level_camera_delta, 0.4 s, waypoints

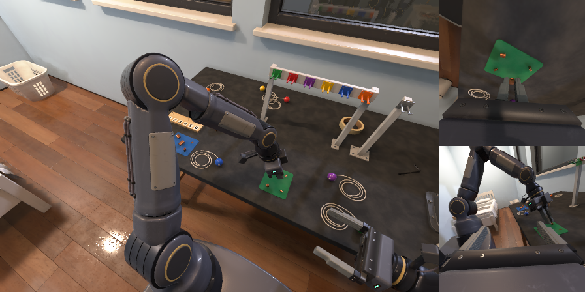R 258 484 147, -80 7 60, 60 14 79, 110. L 213 588 375, 45 89 -2, 4 0 100, 12. Base. Camera 639, 0 76 65, 100 0 0

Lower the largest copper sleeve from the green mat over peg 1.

R500500500 L385459592544528509488 B500500500
